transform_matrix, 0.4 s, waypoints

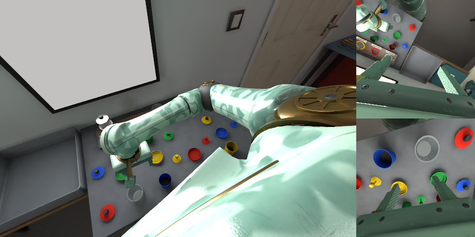R 323 -66 106, 1 0 -100, 26 97 0, 75. L 385 148 470, 0 0 -100, 0 100 0, 110. Base. Head -41 52. Camera 92 -50 631, 46 -41 -79, -66 -75 0
right matrix: -0.966 0.257 0.014 0.323 0.257 0.966 -0.003 -0.066 -0.014 0.001 -1.000 0.106; gripper: 0.075
left matrix: -1.000 -0.002 -0.004 0.385 -0.002 1.000 0.001 0.148 0.004 0.001 -1.000 0.470; gripper: 0.110
base: 0.000 0.000 0.000
head: -0.721 0.910

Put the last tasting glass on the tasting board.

right matrix: -0.967 0.256 0.010 0.271 0.256 0.967 0.000 -0.009 -0.010 0.003 -1.000 0.092
left matrix: -1.000 -0.002 -0.004 0.385 -0.002 1.000 0.000 0.148 0.004 0.000 -1.000 0.470
head: -0.719 0.910
